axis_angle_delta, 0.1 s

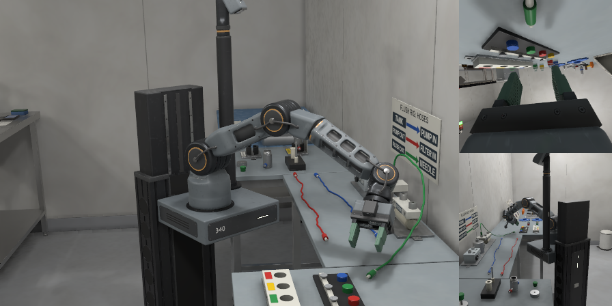R 678 39 101, 29 -69 -66, 92 39 0, 55. Base. Camera 1571 -1023 665, -78 58 -23, 60 80 -4

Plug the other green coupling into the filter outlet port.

position: 0.0 0.1 -0.1; rotation: 0.35 -0.94 -0.01 0.1; gripper: 3.4
base: 0.0 0.0 0.0
